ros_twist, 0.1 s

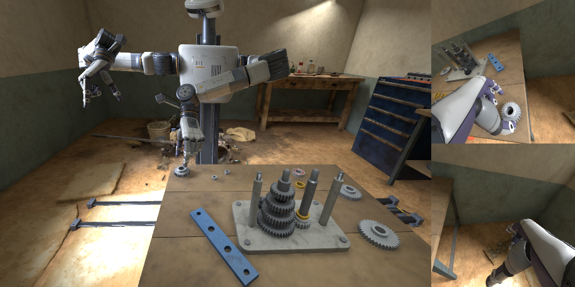R 461 -357 224, 20 28 -94, 82 -57 0, 72, tips 15 -12 123, 15 106 124, 7 44 75, -10 40 66, -22 39 60. L 558 -96 60, 16 -24 -96, -91 -40 -5, 43, tips 15 -7 125, 15 -86 126, 6 -44 74, -10 -40 66, -21 -39 59. Base. Camera 1124 -23 386, -90 6 -43, 5 100 3

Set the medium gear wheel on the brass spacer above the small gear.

right_twist: {linear: {x: 0.000, y: 0.000, z: 0.000}, angular: {x: 0.00, y: 0.00, z: 0.00}}
right_gripper: {position: 0.072}
right_thumb: {thumb_x: 0.000, thumb_y: 0.000, thumb_z: 0.000}
right_index: {index_x: 0.000, index_y: 0.000, index_z: 0.000}
right_middle: {middle_x: 0.000, middle_y: 0.000, middle_z: 0.000}
right_ring: {ring_x: 0.000, ring_y: 0.000, ring_z: 0.000}
right_little: {little_x: 0.000, little_y: 0.000, little_z: 0.000}
left_twist: {linear: {x: 0.001, y: 0.000, z: -0.024}, angular: {x: -0.01, y: -0.04, z: 0.13}}
left_gripper: {position: 0.043}
left_thumb: {thumb_x: 0.000, thumb_y: 0.000, thumb_z: 0.000}
left_index: {index_x: 0.000, index_y: 0.000, index_z: 0.000}
left_middle: {middle_x: 0.000, middle_y: 0.000, middle_z: 0.000}
left_ring: {ring_x: 0.000, ring_y: 0.000, ring_z: 0.000}
left_little: {little_x: 0.000, little_y: 0.000, little_z: 0.000}
cmd_vel: {linear: {x: 0.000, y: 0.000}, angular: {z: 0.00}}
